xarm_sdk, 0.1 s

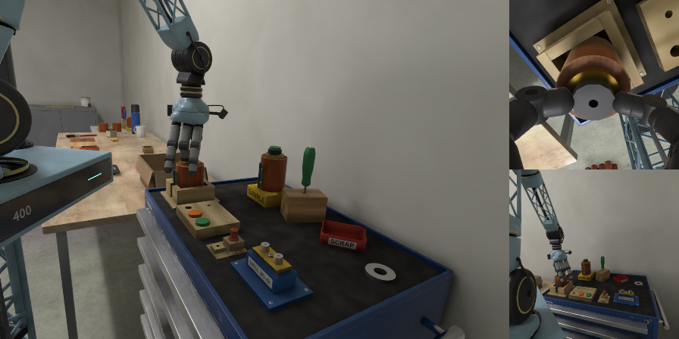R 339 354 121, 0 -1 -100, 1 -100 1, 35, tips 0 -31 158, 30 98 175, 0 27 160, -30 108 171. Camera 556 -480 339, -3 96 -27, 100 5 7
arm.set_servo_cartesian([339.4, 354.4, 121.4, 179.6, 0.0, 0.8])
arm.set_gripper_position(195)
arm.move_thumb(0.0, -30.9, 158.1)
arm.move_index(30.3, 97.7, 175.2)
arm.move_middle(0.0, 27.4, 159.9)
arm.move_ring(-30.3, 107.6, 170.6)

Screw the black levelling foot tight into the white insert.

arm.set_servo_cartesian([340.1, 353.5, 121.3, 180.0, -0.2, 3.3])
arm.set_gripper_position(203)
arm.move_thumb(0.0, -31.7, 158.0)
arm.move_index(30.3, 99.4, 175.1)
arm.move_middle(0.0, 28.0, 159.8)
arm.move_ring(-30.3, 107.8, 170.5)
